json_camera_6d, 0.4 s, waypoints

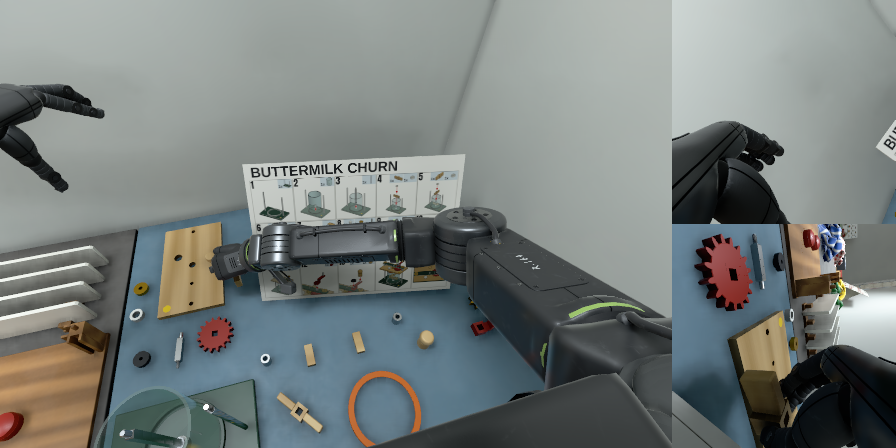R -220 89 682, -24 4 97, -92 30 -24, 17, tips 13 25 104, 20 55 105, 5 56 105, -9 35 47, -18 35 43. L -316 -94 385, 11 24 97, -25 95 -20, 81, tips 13 10 103, 18 -89 104, 3 -90 105, -11 -90 102, -24 -88 86. Base. Camera 658, 0 -62 -79
{"right": {"position": [-0.220, 0.089, 0.682], "rotation": [0.303, 0.952, 0.041, -0.921, 0.304, -0.243], "gripper": 0.017, "thumb": [0.013, 0.025, 0.104], "index": [0.020, 0.055, 0.105], "middle": [0.005, 0.056, 0.105], "ring": [-0.009, 0.035, 0.047], "little": [-0.018, 0.035, 0.043]}, "left": {"position": [-0.316, -0.094, 0.385], "rotation": [0.963, 0.217, -0.163, -0.248, 0.947, -0.205], "gripper": 0.081, "thumb": [0.013, 0.010, 0.103], "index": [0.018, -0.089, 0.104], "middle": [0.003, -0.090, 0.105], "ring": [-0.011, -0.090, 0.102], "little": [-0.024, -0.088, 0.086]}, "base": [0.000, 0.000, 0.000]}

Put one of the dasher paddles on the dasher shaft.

{"right": {"position": [-0.229, 0.130, 0.550], "rotation": [0.611, 0.771, 0.181, -0.620, 0.608, -0.496], "gripper": 0.003, "thumb": [0.014, 0.039, 0.100], "index": [0.019, 0.048, 0.104], "middle": [0.005, 0.049, 0.103], "ring": [-0.009, 0.035, 0.047], "little": [-0.018, 0.036, 0.042]}, "left": {"position": [-0.315, -0.094, 0.385], "rotation": [0.963, 0.217, -0.163, -0.248, 0.947, -0.204], "gripper": 0.081, "thumb": [0.013, 0.010, 0.103], "index": [0.018, -0.089, 0.104], "middle": [0.003, -0.090, 0.105], "ring": [-0.011, -0.090, 0.102], "little": [-0.024, -0.088, 0.086]}, "base": [0.000, 0.000, 0.000]}
